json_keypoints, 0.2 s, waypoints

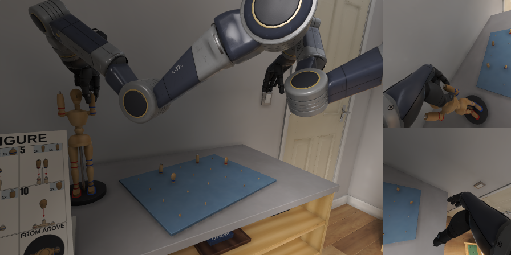R 507 -63 369, 0 0 -100, 100 0 0, 96, tips 15 -12 123, 21 106 124, 4 106 125, -13 107 122, -28 104 102. L 457 594 324, 5 -2 -100, -97 23 -5, 9, tips 15 -30 124, 15 -64 125, 7 -45 63, -10 -43 56, -22 -42 51. Base. Camera -250 414 394, 95 -20 -22, -19 -98 4
{"right": {"points": [507.5, -63.2, 488.6, 449.2, -63.4, 368.8, 565.2, -63.5, 368.5], "thumb": [14.9, -12.0, 123.1], "index": [21.1, 105.6, 124.2], "middle": [3.9, 106.3, 125.3], "ring": [-12.6, 106.7, 121.6], "little": [-28.2, 104.4, 102.2]}, "left": {"points": [451.0, 596.4, 444.3, 442.4, 597.6, 323.7, 470.8, 590.8, 325.2], "thumb": [14.6, -30.5, 124.2], "index": [15.3, -64.3, 125.4], "middle": [6.9, -45.1, 63.1], "ring": [-9.7, -42.8, 56.3], "little": [-21.8, -41.9, 51.1]}, "base": [0.0, 0.0, 0.000]}

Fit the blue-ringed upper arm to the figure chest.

{"right": {"points": [507.2, -63.6, 488.8, 449.0, -63.7, 368.9, 565.0, -63.7, 368.7]}, "left": {"points": [450.8, 595.9, 444.9, 440.4, 597.6, 324.2, 472.5, 589.9, 325.9], "thumb": [14.7, -27.7, 124.3], "index": [15.3, -67.1, 125.5], "middle": [6.9, -44.1, 64.5], "ring": [-9.9, -42.7, 56.8], "little": [-21.1, -41.1, 51.7]}, "base": [0.1, 0.1, 0.000]}
